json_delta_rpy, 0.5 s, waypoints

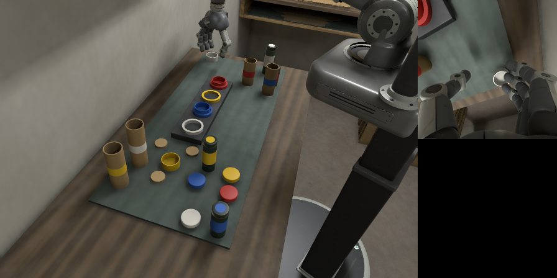R 718 -136 93, 0 0 -100, 100 -7 0, 73, tips 0 -49 176, 30 47 178, 0 48 178, -30 47 178. Base. Camera -108 875 720, 47 -58 -67, -75 -67 5

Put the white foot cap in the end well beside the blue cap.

{"arm": {"position": {"x": 44.7, "y": -39.6, "z": -24.0}, "rotation": {"roll": -0.3, "pitch": -0.4, "yaw": 0.0}, "thumb": {"thumb_x": 0.0, "thumb_y": -0.4, "thumb_z": 0.0}, "index": {"index_x": 0.0, "index_y": -0.4, "index_z": 0.5}, "middle": {"middle_x": 0.0, "middle_y": -0.1, "middle_z": 0.1}, "ring": {"ring_x": 0.0, "ring_y": -0.4, "ring_z": 0.5}}}
